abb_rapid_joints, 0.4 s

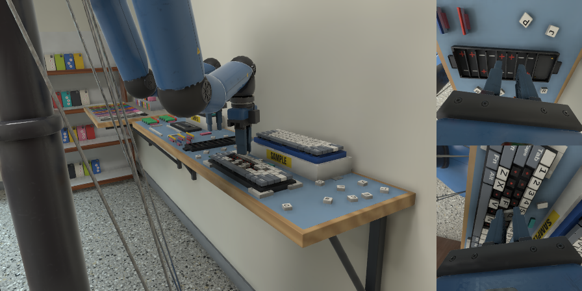R joints -39 9 91 0 -101 98, 400 46 64, 0 -1 -100, 86 51 -1, 17. L joints 22 10 91 0 -101 -121, 467 374 65, 0 -1 -100, 99 -14 0, 28. Torso joints 802. Base. Camera -61 -722 319, 43 87 -26, 89 -45 -6
T_ROB_R: MoveAbsJ [-39.3,9.4,91.4,-0.1,-101.3,98.5], vmax, fine, tool0;
T_ROB_R: g_MoveTo 17.1;
T_ROB_L: MoveAbsJ [22.3,10.2,90.7,0.2,-101.1,-120.6], vmax, fine, tool0;
T_ROB_L: g_MoveTo 27.5;
Set_torso [801.6];
Set_base [0.0,0.0,0.0];

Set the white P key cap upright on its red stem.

T_ROB_R: MoveAbsJ [-44.6,16.8,80.6,0.0,-97.5,130.1], vmax, fine, tool0;
T_ROB_R: g_MoveTo 14.1;
T_ROB_L: MoveAbsJ [28.8,18.1,78.2,0.1,-96.3,-149.4], vmax, fine, tool0;
Set_base [0.1,0.0,0.0];
